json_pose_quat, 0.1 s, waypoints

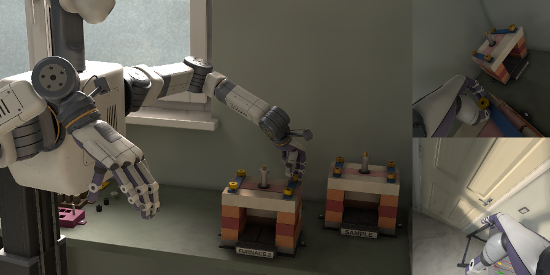R 420 -381 492, 0 0 -100, 100 0 0, 96, tips 15 -12 123, 21 106 124, 4 106 125, -13 107 122, -28 104 102. L 443 580 207, 1 0 -100, -22 -98 0, 29, tips 15 -25 125, 24 -69 125, 6 -69 126, -10 -40 66, -21 -39 60. Base. Camera 929 -1181 896, -39 87 -30, 91 41 0
{"right": {"position": [0.420, -0.381, 0.492], "rotation": [0.000, -0.707, -0.707, 0.000], "gripper": 0.096, "thumb": [0.015, -0.012, 0.123], "index": [0.021, 0.106, 0.124], "middle": [0.004, 0.106, 0.125], "ring": [-0.013, 0.107, 0.122], "little": [-0.028, 0.104, 0.102]}, "left": {"position": [0.443, 0.580, 0.207], "rotation": [0.001, -0.994, 0.111, -0.004], "gripper": 0.029, "thumb": [0.015, -0.025, 0.125], "index": [0.024, -0.069, 0.125], "middle": [0.006, -0.069, 0.126], "ring": [-0.010, -0.040, 0.066], "little": [-0.021, -0.039, 0.060]}, "base": [0.000, 0.000, 0.000]}

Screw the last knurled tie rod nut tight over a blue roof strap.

{"right": {"position": [0.420, -0.381, 0.490]}, "left": {"rotation": [0.000, -0.944, -0.329, -0.001], "gripper": 0.028, "thumb": [0.016, -0.026, 0.124], "middle": [0.006, -0.068, 0.126], "ring": [-0.010, -0.040, 0.065]}, "base": [0.000, 0.000, -0.001]}
